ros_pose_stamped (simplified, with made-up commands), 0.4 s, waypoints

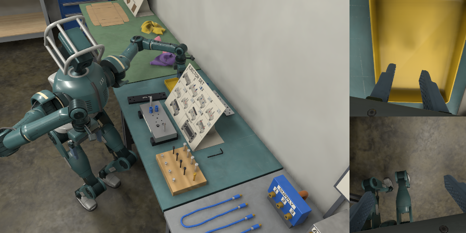R 383 -251 247, 0 0 -100, 0 -100 0, 110. L 224 600 65, 0 -1 -100, 77 -64 1, 38. Base. Camera 1093 -653 1140, -42 60 -68, 79 61 5
right_pose: {position: {x: 0.3835, y: -0.2514, z: 0.2469}, orientation: {x: -1.000, y: -0.001, z: -0.001, w: 0.002}}
right_gripper: {position: 0.1100}
left_pose: {position: {x: 0.2239, y: 0.6005, z: 0.0654}, orientation: {x: 0.906, y: 0.423, z: 0.000, w: 0.005}}
left_gripper: {position: 0.0383}
base: {forward: 0.0000, left: 0.0000, turn_left: 0.000}

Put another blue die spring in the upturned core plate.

right_pose: {position: {x: 0.3837, y: -0.2514, z: 0.2468}, orientation: {x: -1.000, y: -0.001, z: -0.001, w: 0.002}}
left_pose: {position: {x: 0.3405, y: 0.6774, z: 0.0718}, orientation: {x: 0.788, y: 0.616, z: 0.001, w: 0.001}}
base: {forward: 0.0001, left: -0.0001, turn_left: 0.000}
